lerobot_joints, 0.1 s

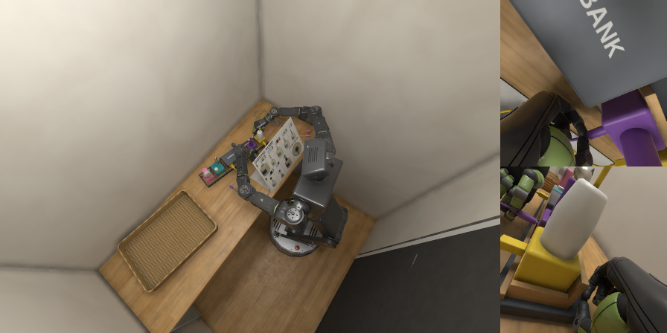R joints 61 62 -80 68 144 -44 -77, 545 -339 17, 14 30 -94, 64 70 32, 0, tips 18 39 106, 19 57 108, 7 43 75, -10 40 66, -21 39 59. L joints 71 -4 -82 54 99 -75 130, 458 -188 49, -32 -86 -39, 7 -43 90, 0, tips 16 -37 106, 19 -51 108, 7 -45 63, -10 -43 56, -22 -42 51. Torso joints 447. Base. Camera 42 524 1449, 26 -37 -89, -88 -46 -7
{"right_j1.pos": 60.9, "right_j2.pos": 62.0, "right_j3.pos": -80.0, "right_j4.pos": 68.3, "right_j5.pos": 144.2, "right_j6.pos": -43.7, "right_j7.pos": -76.8, "right_grip.pos": 0, "right_thumb_x.pos": 18.1, "right_thumb_y.pos": 38.7, "right_thumb_z.pos": 105.8, "right_index_x.pos": 18.7, "right_index_y.pos": 56.7, "right_index_z.pos": 107.7, "right_middle_x.pos": 6.6, "right_middle_y.pos": 43.2, "right_middle_z.pos": 74.6, "right_ring_x.pos": -9.5, "right_ring_y.pos": 39.9, "right_ring_z.pos": 66.4, "right_little_x.pos": -21.4, "right_little_y.pos": 39.1, "right_little_z.pos": 59.4, "left_j1.pos": 71.2, "left_j2.pos": -4.2, "left_j3.pos": -81.5, "left_j4.pos": 54.0, "left_j5.pos": 98.9, "left_j6.pos": -75.3, "left_j7.pos": 130.4, "left_grip.pos": 0, "left_thumb_x.pos": 15.9, "left_thumb_y.pos": -37.5, "left_thumb_z.pos": 106.0, "left_index_x.pos": 19.4, "left_index_y.pos": -51.0, "left_index_z.pos": 108.0, "left_middle_x.pos": 6.6, "left_middle_y.pos": -44.6, "left_middle_z.pos": 63.0, "left_ring_x.pos": -10.1, "left_ring_y.pos": -42.6, "left_ring_z.pos": 56.0, "left_little_x.pos": -21.8, "left_little_y.pos": -41.9, "left_little_z.pos": 50.8, "t1.pos": 446.6, "forward.pos": 0.0, "left.pos": 0.0, "turn_left.pos": 0.0}

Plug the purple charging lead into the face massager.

{"right_j1.pos": 59.2, "right_j2.pos": 61.1, "right_j3.pos": -79.6, "right_j4.pos": 66.9, "right_j5.pos": 145.3, "right_j6.pos": -43.8, "right_j7.pos": -78.7, "right_grip.pos": 6, "right_thumb_x.pos": 16.9, "right_thumb_y.pos": 29.7, "right_thumb_z.pos": 110.8, "right_index_x.pos": 18.6, "right_index_y.pos": 56.8, "right_index_z.pos": 107.8, "right_middle_x.pos": 6.6, "right_middle_y.pos": 43.2, "right_middle_z.pos": 74.7, "right_ring_x.pos": -9.5, "right_ring_y.pos": 39.9, "right_ring_z.pos": 66.5, "right_little_x.pos": -21.4, "right_little_y.pos": 39.2, "right_little_z.pos": 59.2, "left_j1.pos": 71.4, "left_j2.pos": -4.8, "left_j3.pos": -81.5, "left_j4.pos": 52.5, "left_j5.pos": 99.2, "left_j6.pos": -75.4, "left_j7.pos": 129.6, "left_grip.pos": 0, "left_thumb_x.pos": 19.5, "left_thumb_y.pos": -52.2, "left_thumb_z.pos": 97.8, "left_index_x.pos": 22.2, "left_index_y.pos": -36.8, "left_index_z.pos": 97.9, "left_middle_x.pos": 6.6, "left_middle_y.pos": -44.6, "left_middle_z.pos": 62.9, "left_ring_x.pos": -10.5, "left_ring_y.pos": -42.1, "left_ring_z.pos": 56.5, "left_little_x.pos": -21.1, "left_little_y.pos": -41.0, "left_little_z.pos": 51.5, "t1.pos": 446.2, "forward.pos": 0.0, "left.pos": -0.1, "turn_left.pos": 0.0}
